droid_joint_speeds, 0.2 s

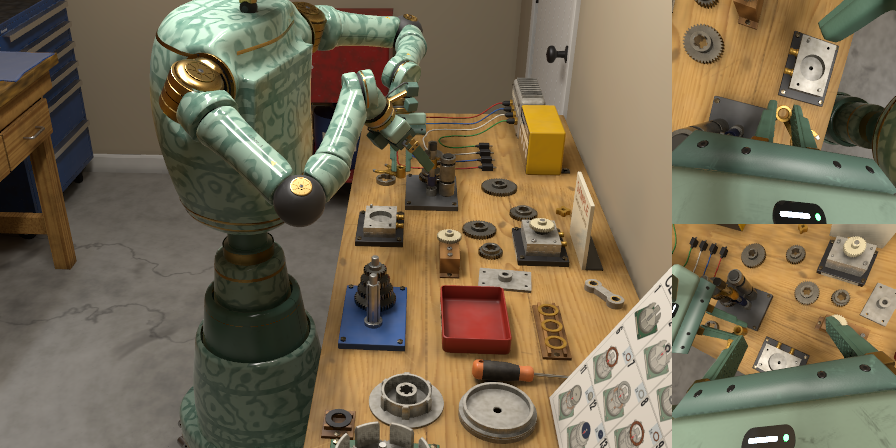R joints 66 22 -65 126 82 -103 70, 403 31 197, 37 49 -79, 79 -61 -1, 110. L joints 74 59 -86 137 88 -72 30, 346 130 116, 16 -43 -89, -93 -36 0, 21. Torso joints 383. Base. Camera 891 -1459 893, -36 80 -48, 92 40 -2

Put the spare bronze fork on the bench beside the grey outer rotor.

[0.00, 0.00, 0.00, 0.00, 0.00, 0.00, 0.00, 0.00, -0.18, 0.11, -0.08, 0.13, 0.04, 0.13, -0.79, 1.00, 0.000, 0.000, 0.000, 0.00]
